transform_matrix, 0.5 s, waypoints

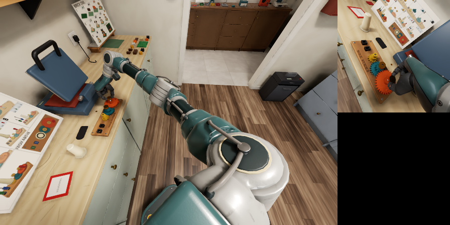R 700 -111 78, 0 0 -100, 25 97 0, 9, tips 14 30 124, 15 63 125, 7 45 63, -10 43 56, -22 42 51. Base. Camera 111 -52 573, 45 -40 -80, -66 -75 0
matrix: -0.968 0.252 -0.002 0.700 0.252 0.968 -0.005 -0.111 0.000 -0.005 -1.000 0.078; gripper: 0.009; thumb: 0.014 0.030 0.124; index: 0.015 0.063 0.125; middle: 0.007 0.045 0.063; ring: -0.010 0.043 0.056; little: -0.022 0.042 0.051
base: 0.000 0.000 0.000

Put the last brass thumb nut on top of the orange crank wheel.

matrix: -0.968 0.251 0.001 0.700 0.251 0.968 -0.001 -0.111 -0.001 0.000 -1.000 0.073; gripper: 0.000; thumb: 0.016 0.046 0.119; index: 0.018 0.047 0.120; ring: -0.010 0.043 0.055; little: -0.021 0.041 0.051
